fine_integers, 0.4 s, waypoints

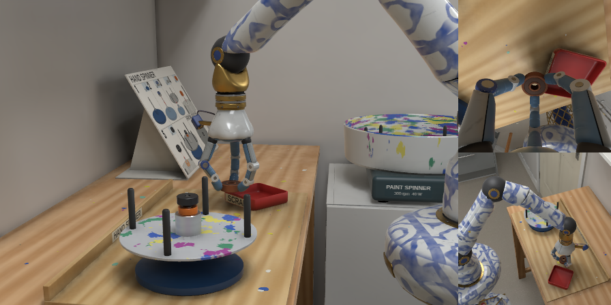R 494 -162 67, 1 1 -100, -92 -40 -1, 36, tips 0 -26 145, 23 13 145, -22 13 145. Camera 436 918 351, 6 -98 -20, -100 -5 -2
49449,-16227,6679,-26162,17220,-39,3628,0,-2645,14537,2321,1296,14525,-2186,1289,14524

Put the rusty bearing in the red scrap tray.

44587,-22307,5946,-26202,17256,38,2130,0,-834,13734,111,26,13339,-8,-9,13343
